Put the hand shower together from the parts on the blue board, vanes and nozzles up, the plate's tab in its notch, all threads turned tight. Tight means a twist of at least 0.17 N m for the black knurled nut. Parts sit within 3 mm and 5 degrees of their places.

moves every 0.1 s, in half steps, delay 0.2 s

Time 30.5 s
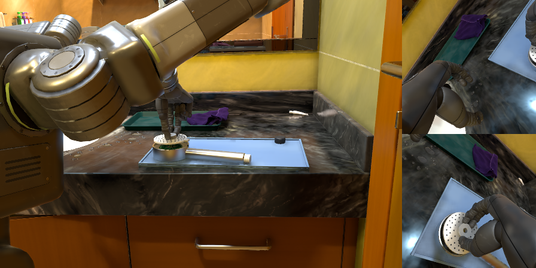C516 R479564477499600497528503596023t515527624i524565625m507564625r490543556l478542551e525483404 L437551499500600499443500418060t515491624i524416625m507416625r490460566l479461560e345509496

R498516499e503518510
R498510499e502512507
Re499502504
hold
hold
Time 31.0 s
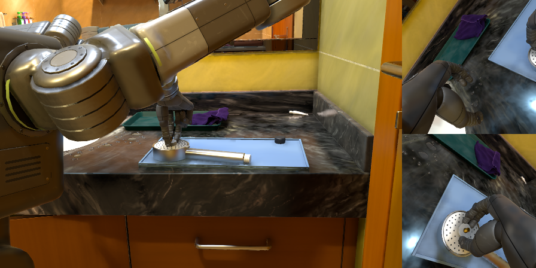C516 R479568478499600497528503596023t515526624i524564625m507564625r490543556l478542551e527488406 L437551499500600500443500418060t515491624i524416625m507416625r490460566l479461560e345509496

R501500498500498500500t501507499i500497499m500497499
R501500498500496500500t500501500i500499500m500499500
R499498497t500499500i500501500m500501500
R501496498t500499500i500502500m500502500
R504486499t500499500i500503500m500503500
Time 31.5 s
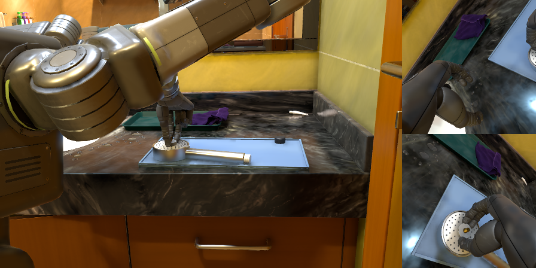C516 R479568478499600497527503596024t515525625i524565625m507564625r490543556l478542551e527487405 L437551499500600499443500418060t515491624i524416625m507416625r490460566l479461560e345509496

R516476503t500498500i500503500m500503500
R545476511t500494500i500507500m500508500r500499502l500499502
R576484518t500496500r500498506l500499503
R600492524500498500500r500499504
R611494527502496501500r500497504l501498504
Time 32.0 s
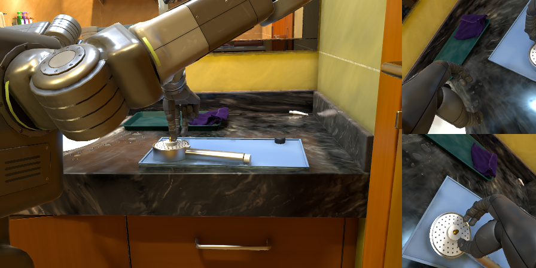C516 R485564479499600497527503596036t515521625i524571625m507571625r490542557l478541552e528486402 L437551499500600499443500418060t515491624i524416625m507416625r490460566l479461560e345509496

R611498528502492501500r500498504e525528464
R613498528502488501500l501499503e522534474
R612500526501486498500l500500502
R612502526503484497500r500501502l500500502
R609504527503482497500
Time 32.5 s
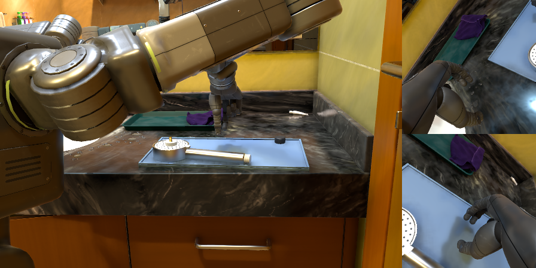C516 R513564486498600498520503598039t515520625i524574625m507574625r490539564l479539558e534492392 L437551499500600499443500418060t515491624i524416625m507416625r490460566l479461560e345509496

R607506526503482499500e505528510
R603508527503482499500e501532522
R592508523503484499500e498530529
R568510517501486496500e497526528
R543508510503490497500e497516522
